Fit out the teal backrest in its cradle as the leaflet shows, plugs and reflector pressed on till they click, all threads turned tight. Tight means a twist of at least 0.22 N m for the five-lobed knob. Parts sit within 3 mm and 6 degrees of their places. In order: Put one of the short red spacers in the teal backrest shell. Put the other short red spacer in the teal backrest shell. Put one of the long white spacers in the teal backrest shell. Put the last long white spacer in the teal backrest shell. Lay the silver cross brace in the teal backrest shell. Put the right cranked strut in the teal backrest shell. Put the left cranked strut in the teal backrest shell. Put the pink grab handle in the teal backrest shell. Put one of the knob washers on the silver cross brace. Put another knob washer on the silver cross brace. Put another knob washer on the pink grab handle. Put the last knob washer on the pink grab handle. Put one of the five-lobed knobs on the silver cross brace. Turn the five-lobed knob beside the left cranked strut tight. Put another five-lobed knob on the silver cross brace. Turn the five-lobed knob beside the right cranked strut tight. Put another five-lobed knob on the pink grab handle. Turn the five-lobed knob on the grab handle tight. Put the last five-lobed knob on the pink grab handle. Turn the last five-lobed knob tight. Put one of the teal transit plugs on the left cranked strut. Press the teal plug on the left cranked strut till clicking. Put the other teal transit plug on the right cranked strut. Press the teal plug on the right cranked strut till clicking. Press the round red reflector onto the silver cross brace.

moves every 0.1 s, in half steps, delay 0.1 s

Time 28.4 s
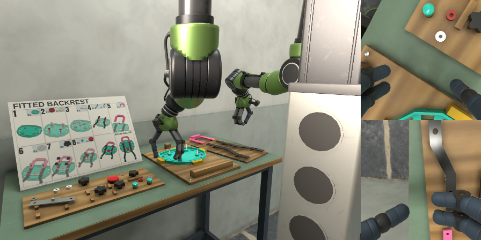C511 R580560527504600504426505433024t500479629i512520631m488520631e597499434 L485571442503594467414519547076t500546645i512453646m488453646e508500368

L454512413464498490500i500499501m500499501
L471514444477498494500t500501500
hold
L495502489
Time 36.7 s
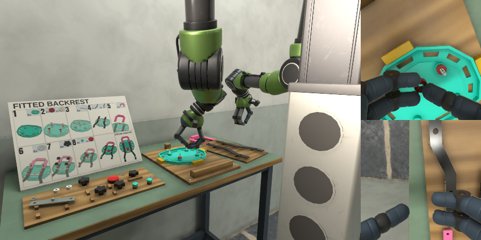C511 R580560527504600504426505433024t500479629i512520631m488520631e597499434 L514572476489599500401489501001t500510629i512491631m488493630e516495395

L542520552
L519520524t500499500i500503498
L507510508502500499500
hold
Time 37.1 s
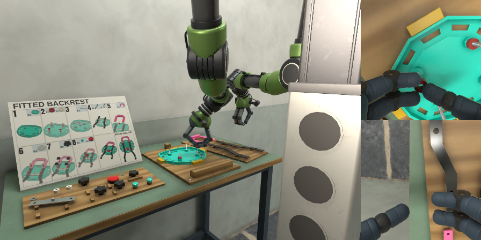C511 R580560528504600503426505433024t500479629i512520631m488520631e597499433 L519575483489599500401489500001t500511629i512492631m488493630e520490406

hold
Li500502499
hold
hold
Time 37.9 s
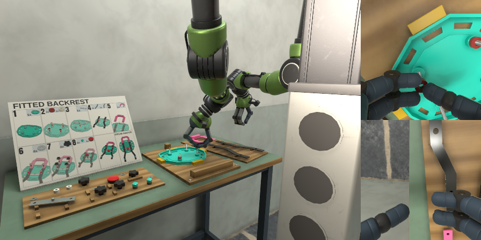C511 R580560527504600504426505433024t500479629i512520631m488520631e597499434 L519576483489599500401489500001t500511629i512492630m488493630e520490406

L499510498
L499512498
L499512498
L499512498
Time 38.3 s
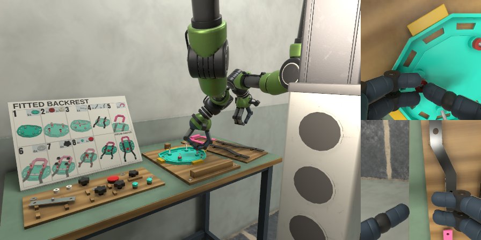C511 R580560527504600503426505433024t500479629i512520631m488520631e597499434 L519578483489599500401489500001t500511629i512492630m488493630e520489407

L499512498
L499512498
L499512498
L499512496
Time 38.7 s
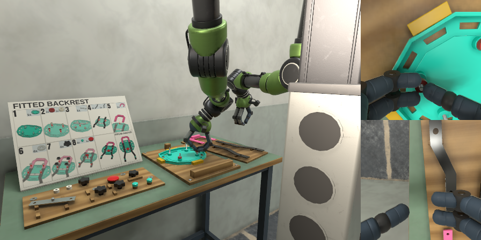C511 R580560527504600504426505433024t500479629i512520631m488520631e597499434 L519580483489599500401489500001t500511629i512492630m488493630e520489409

L501514496
L501512496
hold
hold
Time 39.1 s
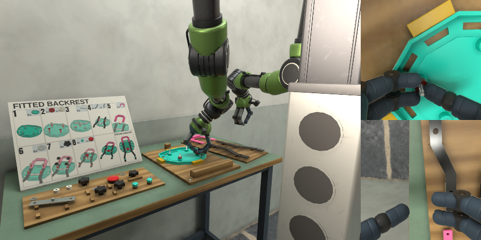C511 R580560527504600503426505433024t500479629i512520631m488520631e597499434 L519582483489599500401489500001t500511629i512492630m488493630e521488410

hold
Li500501500
Lt500499500i500501500
Lt500501500i500499500m500499500
Lt500502500i500498500m500498500
Lt500504500i500496500m500496500
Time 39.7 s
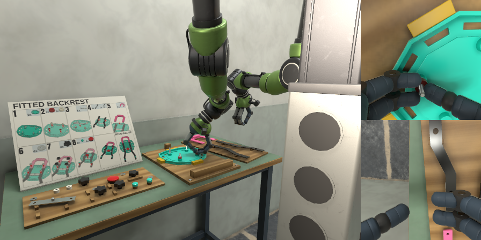C511 R580560527504600503426505433024t500479629i512520631m488520631e597499434 L519582483489599500401489500003t500512629i512491631m488492630e521488410

Lt500505500i500495500m500495500
Lt500506500i500494500m500493500
Lt500503500i500495500
hold
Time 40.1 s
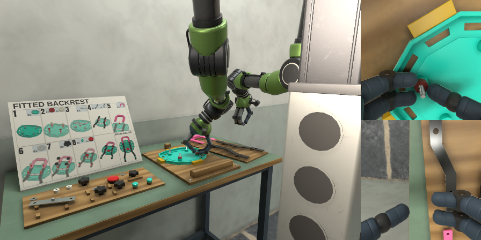C511 R580560527504600503426505433024t500479629i512520631m488520631e597499434 L519582483489599500401489500016t500518629i512485631m488485630e521488410

Lm500498501
L498492499
L493462496500496500500
L482432487500490500500
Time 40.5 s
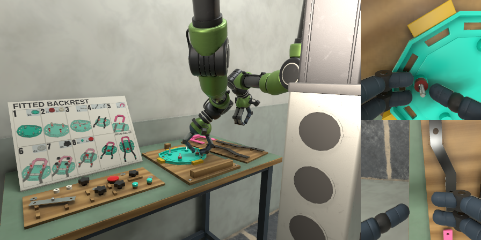C511 R580560527504600503426505433024t500479629i512520631m488520631e597499434 L519581483489599500401489500017t500518629i512484631m488484631e521489409

L443430460500472500500
L401450431499452498500
L367476410499436498500
L352490401501428498500
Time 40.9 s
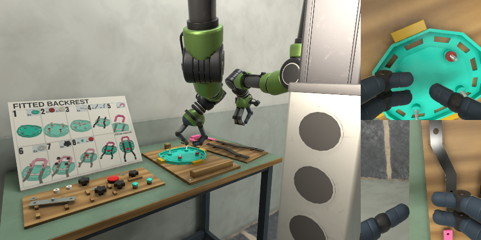C511 R580560527504600503426505433024t500479629i512520631m488520631e597499434 L506571475491600498403490478017t500518629i512483631m488484631e513494398

L350498400502426499500
L350500400500424500500
L352500399500426500500
L352500399500426500500
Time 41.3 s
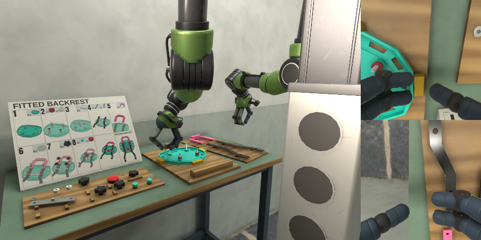C511 R580560527504600503426505433024t500479629i512520631m488520631e597499434 L481571458494600495421492439017t500518629i512483631m488484631e506497388

L352500399500426500500
L352498401500426500500
L350498400500426500500
L350500400502428499500
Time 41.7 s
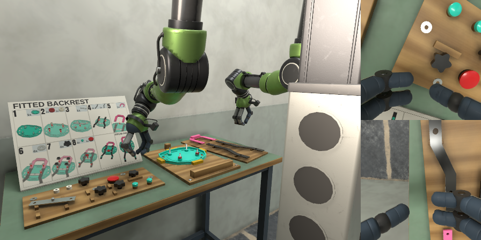C511 R580560527504600504426505433024t500479629i512520631m488520631e597499434 L456571442497600494454493411017t500518629i512483631m488484631e500498384

L350500400504430501500
L352500401507432504500
L352498401507430504500
L354502401505430503500
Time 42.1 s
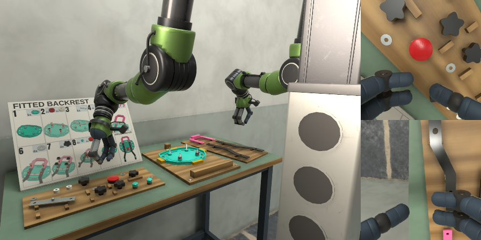C511 R580560527504600504426505433024t500479629i512520631m488520631e597499434 L428571424499600497498497400017t500518629i512483631m488484631e491497384

L361512409500430500500
L376526419495436497500
L415542444493454498500
L453550468496474499500
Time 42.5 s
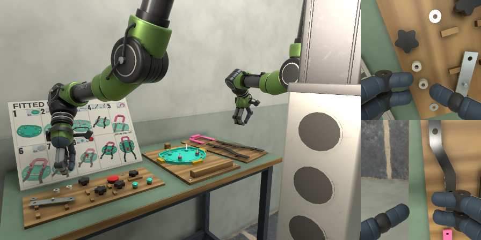C511 R579560527504600504426505433024t500479629i512520631m488520631e597499434 L409576411502600496532495405017t500518629i512483631m488484631e473490388

L486540487
hold
hold
hold
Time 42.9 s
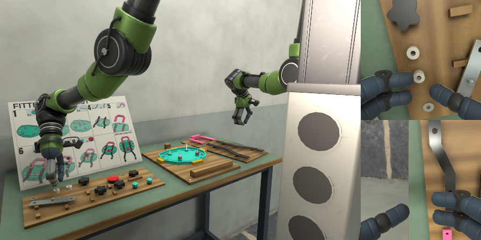C511 R580560527504600504426505433024t500479629i512520631m488520631e597499433 L408580410502600495534495406017t500518629i512483631m488484631e468488390

hold
hold
hold
L499512498
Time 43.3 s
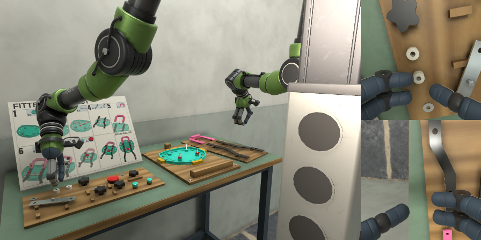C511 R579560527504600504426505433024t500479629i512520631m488520631e597499433 L408580410502600495534495406017t500518629i512483631m488484631e468488390

L501524496
L501532496
L501528498
L500518500
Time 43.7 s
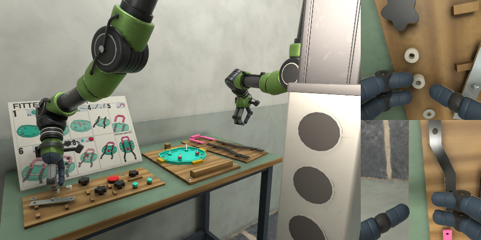C511 R580560527504600504426505433024t500479629i512520631m488520631e597499433 L408585410502600495534495406017t500518629i512483631m488484631e465486392

hold
hold
L503498497t500496500i500504500m500504500
Lt500495500i500505500m500505500
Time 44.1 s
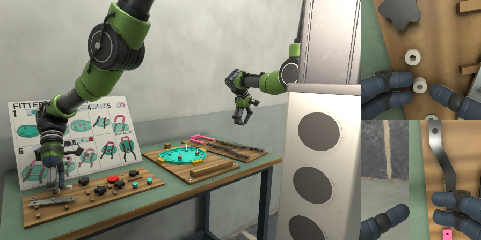C511 R579560527504600504426505433024t500479629i512520631m488520631e597499433 L408586410502600495534495406016t500517629i512484631m488484631e464485392

Li500505500m500505500
Lt500495500i500505500m500505500
Lt500495500i500505500m500505500
Lt500495500i500505500m500505500
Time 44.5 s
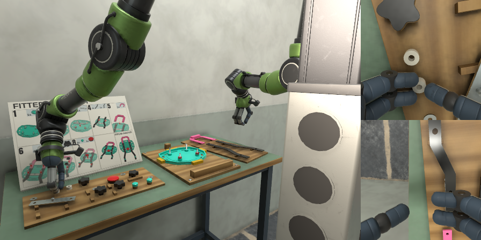C511 R580560527504600504426505433024t500479629i512520631m488520631e597499433 L408586410502600495534495406004t500511629i512490631m488490631e464485392

Lt500501500i500506499m500500499
Lt500499499i500502499m500501499
Lt500497499i500503498m500503499
L502498499t500497499m500503499
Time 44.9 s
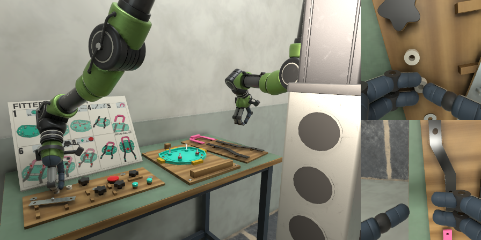C511 R580560527504600504426505433024t500479629i512520631m488520631e597499433 L408586410502600495534495406002t500510629i512491631m488491631e464485392

L502496499
hold
hold
hold
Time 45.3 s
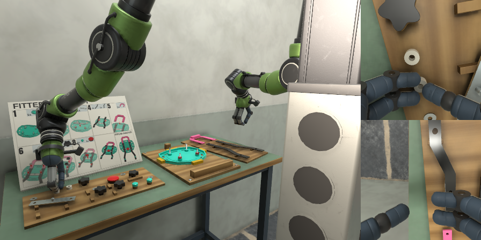C511 R579560527504600504426505433024t500479629i512520631m488520631e597499433 L408585410502600495534495406001t500510629i512491632m488493630e465485392

hold
hold
L502464499500498500500
L508432506502498501500
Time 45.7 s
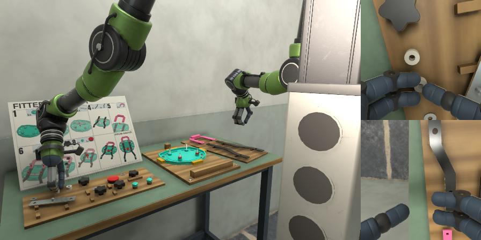C511 R579560527504600504426505433024t500479629i512520631m488520631e597499433 L408584410502600495534495406001t500510629i512491632m488493630e465486392

L530416523512496511500
L555426540523494520500
L582442559531488526500m500500501
L603464580534474525500
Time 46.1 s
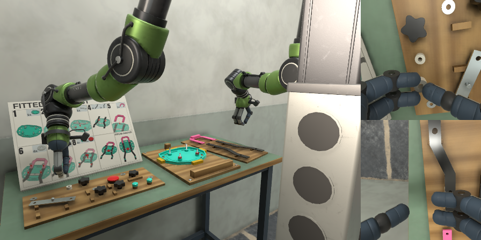C511 R579560527504600504426506433024t500479629i512520631m488520631e597499433 L414572416492600505537507407001t500510629i512491632m488493630e482494383

L618482597535458519500
L625496607532444509500
L626500611527436498500
L626500611521430488500
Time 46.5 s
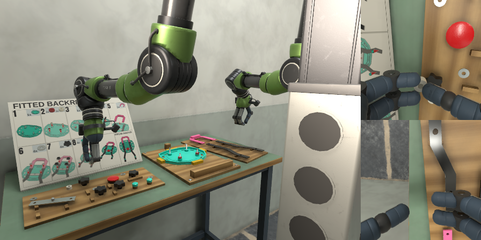C511 R580560527504600504426505433024t500479629i512520631m488520631e597499434 L434570434480596518559527424001t500510629i512491632m488493631e496498378

L624500612513430480500
L624500612502432470500
L625500614491440463500
L623498616479448458500
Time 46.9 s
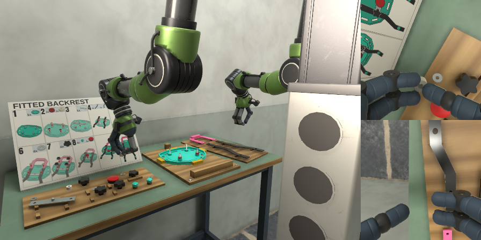C511 R580560527504600504426506433024t500479629i512520631m488520631e597499434 L454570452486598515587519454001t500510629i512491632m488493631e496497383

L623498616475458457500
L623498616474466462500
L622498612481470470500
L618496605488466481500
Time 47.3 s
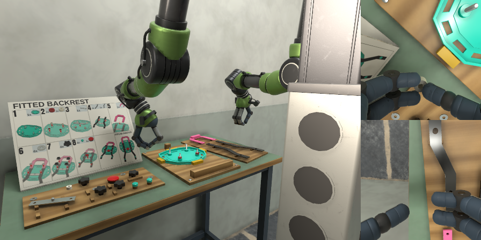C511 R579560528504600504426506433024t500479629i512520631m488520631e597499434 L474570472506600500596494473001t500510629i512491632m488493631e491491402

L603500589495466489500
L577514565498472494500
L551522539501480498500
hold
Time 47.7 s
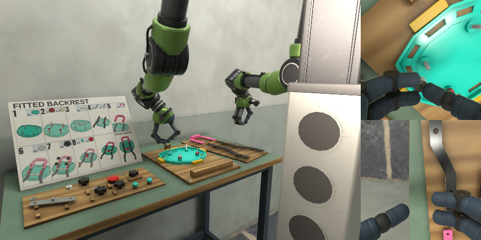C511 R580560527504600504426505433024t500479629i512520631m488520631e597499433 L490572485511599498599489491001t500510629i512491632m488493631e492487411

L510510505
hold
hold
hold
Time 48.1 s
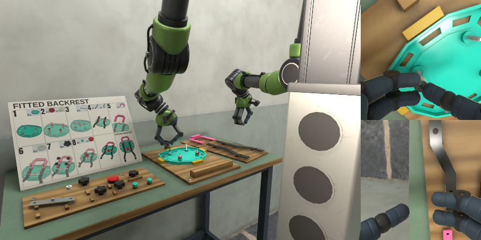C511 R580560527504600504426505433024t500479629i512520631m488520631e597499433 L490573486511599499599489492001t500510629i512491632m488493631e492487412

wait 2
L501502498
L501506498
L501508498
L501510498
